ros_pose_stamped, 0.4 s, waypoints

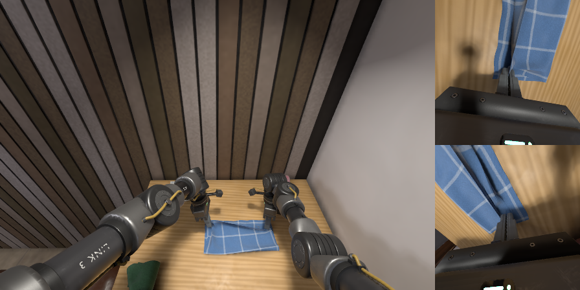R 566 -212 840, -33 6 -94, 89 -30 -33, 2. L 574 37 841, -23 -27 -93, -97 7 22, 2. Base. Head 0 38. Camera 136 0 1611, 79 0 -62, 0 -100 0
right_pose: {position: {x: 0.5656, y: -0.2120, z: 0.8399}, orientation: {x: -0.799, y: -0.578, z: 0.118, w: 0.120}}
right_gripper: {position: 0.0016}
left_pose: {position: {x: 0.5738, y: 0.0365, z: 0.8413}, orientation: {x: 0.682, y: -0.709, z: 0.018, w: 0.181}}
left_gripper: {position: 0.0018}
base: {forward: 0.0000, left: 0.0000, turn_left: 0.000}
head: {pan: 0.000, tilt: 0.664}

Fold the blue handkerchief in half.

right_pose: {position: {x: 0.5781, y: -0.2125, z: 0.8411}, orientation: {x: -0.803, y: -0.581, z: 0.091, w: 0.097}}
right_gripper: {position: 0.0246}
left_pose: {position: {x: 0.5743, y: 0.0371, z: 0.8430}, orientation: {x: 0.682, y: -0.708, z: 0.015, w: 0.184}}
left_gripper: {position: 0.0238}
base: {forward: 0.0002, left: 0.0000, turn_left: 0.000}
